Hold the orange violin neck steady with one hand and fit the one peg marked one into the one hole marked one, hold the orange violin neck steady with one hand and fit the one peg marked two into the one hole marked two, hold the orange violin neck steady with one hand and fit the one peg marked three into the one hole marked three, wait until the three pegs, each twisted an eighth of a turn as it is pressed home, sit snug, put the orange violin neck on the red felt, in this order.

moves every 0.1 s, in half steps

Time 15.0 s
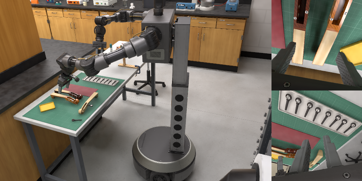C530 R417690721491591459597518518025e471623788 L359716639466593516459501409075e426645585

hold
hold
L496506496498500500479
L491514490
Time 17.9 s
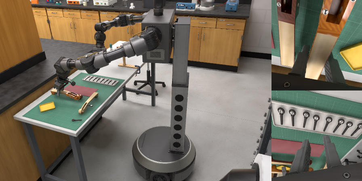C530 R416705720491591459600508497025e470633785 L352722639466593516464503407027e425646593

R495592484497534486500 L591456519525462488500
R497574484497524490500 L612460523531452486500
R499548488498514496500 L622464529533446482500e528530434
R500526492 L624466535537442480500e519504441
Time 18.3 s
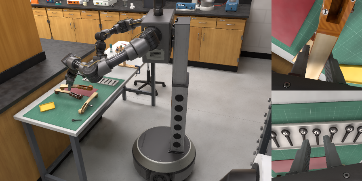C530 R415721716491591459598500479025e470644780 L373713643467591524496524403027e431653577

R500510496500502500500 L627468541537440478500e507480449
R500504500 L627472543538440474500e500468460
L625472545538440470500e498474474
L621472549540440468500e497482490
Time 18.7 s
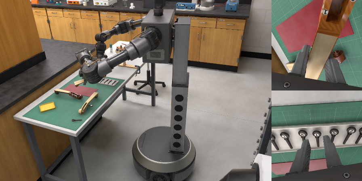C530 R415722716491591459598500478025e469645780 L398707652468588535541546421027e432648568

L615472551538440468500e492484504
L611474553538440466500e487482517
L597476552534446466500e488492527
L579480547530454470500e488494533
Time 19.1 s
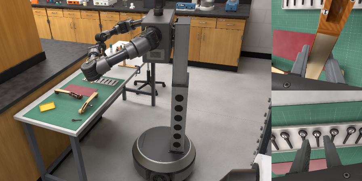C530 R415722716491591459598500478025e469645780 L421702662471584545577548459027e430646571

L558486537523466477500e486486527
L537490522513480485500e489486519
L517494511506492492500e494494508
L506498504e498498502
